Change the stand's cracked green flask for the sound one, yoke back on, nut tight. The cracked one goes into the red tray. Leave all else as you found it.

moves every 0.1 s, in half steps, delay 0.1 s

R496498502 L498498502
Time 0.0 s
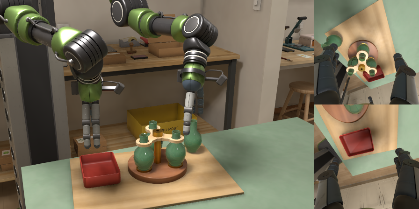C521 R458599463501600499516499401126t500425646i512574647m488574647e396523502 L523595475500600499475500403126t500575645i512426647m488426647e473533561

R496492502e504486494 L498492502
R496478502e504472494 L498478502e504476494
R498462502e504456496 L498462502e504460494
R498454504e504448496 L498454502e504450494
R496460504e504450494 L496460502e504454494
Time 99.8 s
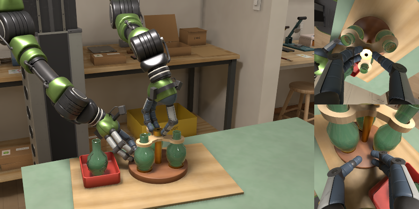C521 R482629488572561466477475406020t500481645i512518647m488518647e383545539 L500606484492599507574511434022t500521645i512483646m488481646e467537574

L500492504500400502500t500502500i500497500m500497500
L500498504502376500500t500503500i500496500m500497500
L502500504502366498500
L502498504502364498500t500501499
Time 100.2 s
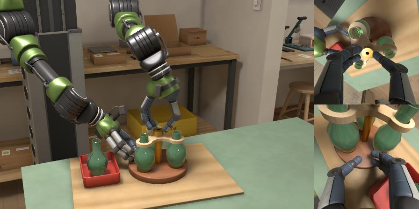C521 R482629488572561466477475406020t500481645i512518647m488518647e383545539 L500604484488599502598512484028t500524645i512479646m488478646e468533568

L502498504502362498500t500501500i500497500m500499500
Rt500493503 L500498504502362498500m500498500
L500498504502362498500t500501501
L500498504502364500500
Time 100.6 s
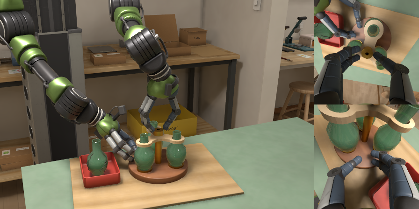C521 R482629488572561466477475406021t500480645i512518647m488518647e383545539 L500604484490599494586512550031t500525645i512477646m488477646e469528560

L500498504502364500500i500499500
L500498504502362500500
L498498502502362500500
Rt500493502 L498498502502362500500
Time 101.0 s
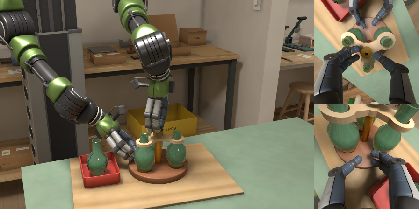C521 R482629488572561466477475406020t500481646i512518647m488518647e383545539 L500604484497599489526511596033t500525645i512476646m488476646e474520552

L498498502502362500500
L498498502502362500500
L498498502502362502500
Rt500493501 L498498502500364502500
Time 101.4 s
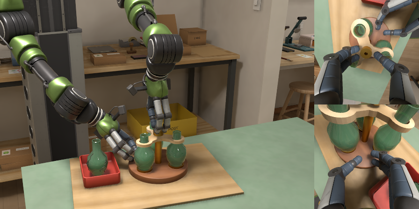C521 R482629488572561466477475406020t500481646i512518647m488518647e383545539 L499604484505599491451511587033t500525645i512476646m488476646e478517551

L498498500500364502500
L498498500500362502500
L498498500500362502500
L498500500500362502500
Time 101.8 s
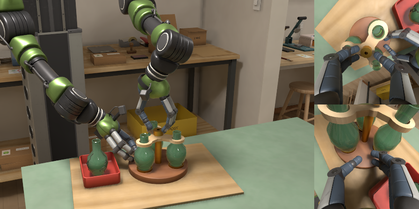C521 R482629488572561466477475406020t500481645i512518647m488518647e383545539 L499604484510599497404511528033t500525645i512476646m488476646e479524558

L498500500500362502500
L498500500500362502500
L500498500500362502500
L500498500500364500500
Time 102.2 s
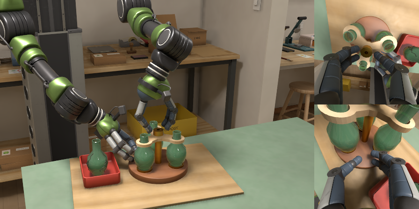C521 R482629488572561466477475406020t500481645i512518647m488518647e383545539 L499604484509599505413511452033t500525645i512476646m488476646e476531567

L500500498500368500500
L500504498498394500500
L500510498498424500500t500496500i500504500m500503500
Rt500493503 L500512500498456500500t500495500m500509500
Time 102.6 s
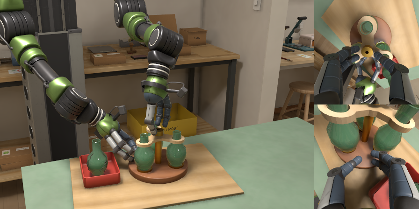C521 R482629488572561466477475406020t500481645i512518647m488518647e383545539 L500604484503599511468511406033t500525645i512476646m488476646e472536574

L500512500t500495500i500504500m500505500
Lt500495500i500504500m500504500
L500504502t500501500i500504500m500499500
Lt500501500i500505500
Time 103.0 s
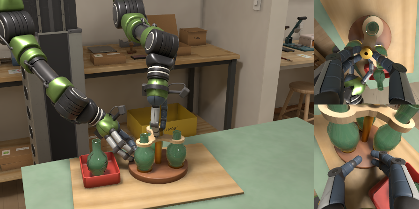C521 R482629488572561466477475406020t500481646i512518647m488518647e383545539 L500606483501599510486510401024t500521646i512480646m488481646e471537575

Lt500495498i500503499m500503499
Rt500493502 Lt500488496i500505498m500507498
Lt500490497i500503499m500506499
Lt500492498i500503499m500504499
Lt500491497i500505498m500505498
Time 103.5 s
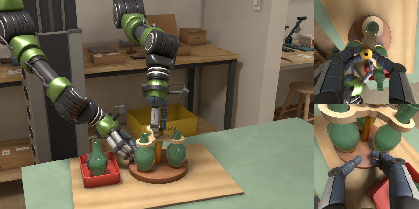C521 R482629488572561466477475406020t500481646i512518647m488518647e383545539 L500606483501599510486510401022t500520645i512481646m488482646e471537575

Lt500490497i500506498m500506498
Rt500493501 L500500502500508500500
L498500502500546500500t500489496i500507498m500507498
L498500504500588500500t500488496i500508498m500508498
Rt500494502 L496498504500622500500t500486495i500509497m500509497
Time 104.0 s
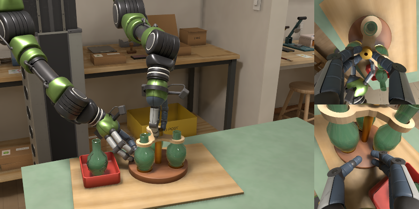C521 R482629488572561466477475406021t500480645i512518647m488518647e383545539 L500606483502599510474511404021t500520645i512482646m488482646e471537575

L496498504500638500500
L498498504498644502500
L498498504498644502500
L498498504500644504500
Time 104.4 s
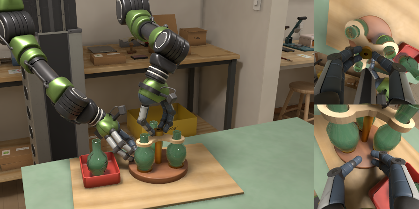C521 R482629488572561466477475406021t500480645i512518647m488518647e383545539 L499606484510599506415511448020t500519645i512482646m488483646e475533569

L498498504500644502500
L498498504500644502500
Rt500494502 L498498504500644502500
L500498504500644502500
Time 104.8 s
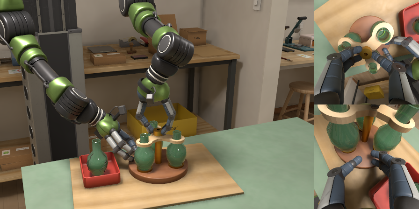C521 R482629488572561466477475406020t500481645i512518647m488518647e383545539 L499606484510599497404511527020t500519645i512481646m488483646e479524559

L500498504500644500500
L500498502500644500500
L500498502502644500500
L500498502502644500500
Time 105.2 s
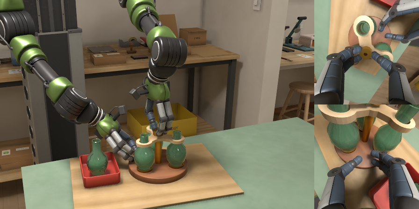C521 R482629488572561466477475406020t500481645i512518647m488518647e383545539 L500607484504599490453511588020t500518645i512481646m488482646e479517551

L500498502500644498500
L500498502500644498500
L500500502500644498500
L500500502500646498500
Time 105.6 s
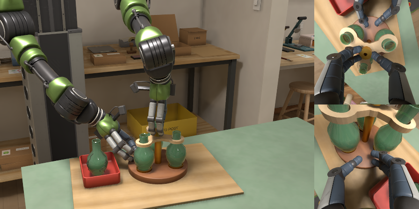C521 R482629488572561466477475406020t500481645i512518647m488518647e382545539 L500606484495599490531511594020t500518645i512481646m488482646e475518551

L500500500500646498500t500489496i500511496m500510497
L498498500498646498500
Rt500493503 L498500500498646498500
L498500500498646498500
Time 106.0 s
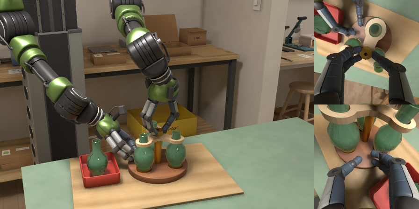C521 R482629489572561467477475406020t500481645i512518647m488518647e382545539 L500607484489599496590512542020t500519645i512482646m488483646e470527559

L498500500498646498500
L498500500496644500500
L498500500496636500500i500508497m500508497
L500498500496600498500
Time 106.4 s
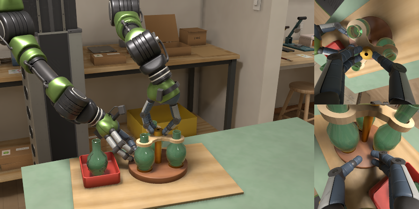C521 R482629489572561467477475406020t500481646i512518647m488518647e382545539 L500607484489599506588513455020t500520645i512483646m488484646e468535570

hold
L500498498
Rt500494501
hold
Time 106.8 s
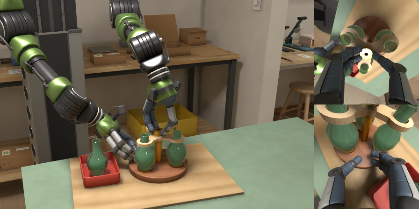C521 R482629489572561467477475406020t500481646i512518647m488518647e383545539 L500607484492599508575511435020t500520645i512482646m488483646e467537573

hold
L500496500498500502500t500493498i500505499m500504499
L500492500498498502500t500501500i500501500m500501500
L500488502500488500500t500502500i500499500m500499500
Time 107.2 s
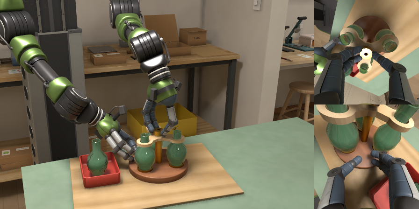C521 R482629489572561466477475406021t500480645i512518647m488518647e383545539 L500607484492599507575511435021t500520645i512481646m488483646e467537573

L500484504500470500500t500500499
L502486504500434500500t500501500i500499500m500499500
L500492504500400500500t500502500i500497500m500497500
Rt500495502 L500498504500378500500t500504500i500496500
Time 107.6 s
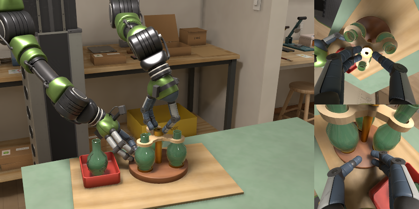C521 R482629489572561466477475406021t500480645i512518647m488518647e383545539 L500604484490599505587511453024t500522645i512481646m488482646e467537573

L502498502502368500500i500497500m500497500
L502498504502366498500
L502498502502364498500t500500501m500498500
L500498504502364498500i500499500m500497500
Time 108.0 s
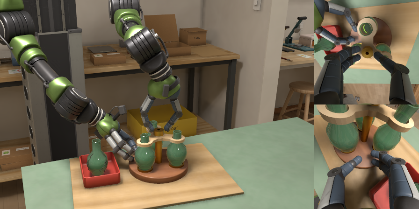C521 R482629489572561466477475406021t500480646i512518647m488518647e383545539 L500604484488599497596512524030t500525645i512477646m488479646e468532565

L500498504502364498500
L498498504502364500500i500499500
L498498504502364500500t500501499i500499500
L498498504502364500500
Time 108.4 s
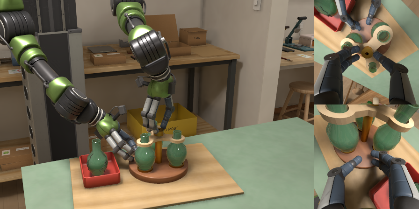C521 R482629489572561466477475406020t500480646i512518647m488518647e383545539 L500604485494599490552511584032t500525646i512476646m488476646e471524556

L498498504502364500500t500501500
L498498502502364500500
L498498502502364500500
Rt500496502 L498498502502364500500
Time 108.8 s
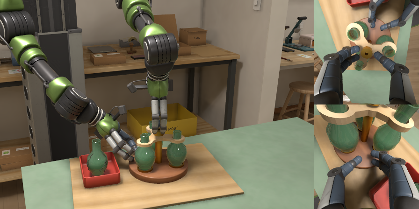C521 R482629489572561466477475406020t500480646i512518647m488518647e383545539 L500604484502599489478511597033t500526645i512476646m488476646e476518551

L498498502502364502500
L498498500500364502500
Rt500495501 L498498500500364502500
L498498500500364502500
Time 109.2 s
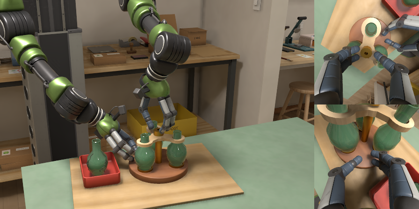C521 R482629489572561467477475406020t500481646i512518647m488518647e383545539 L500604484509599494417511555033t500526646i512476646m488476646e479520554

Rt500495501 L498500500502364502500
L498500500500364502500
L498500498500364502500
L498500500500364500500
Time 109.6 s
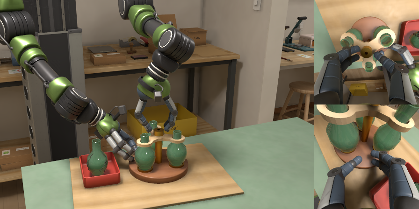C521 R482629489572561466477475406020t500481645i512518647m488518647e383545539 L500604484510599502402511481033t500526646i512476646m488476646e478527562

L500498498500364500500
L500498500500364500500
L500500498498368500500
L498506498498394502500
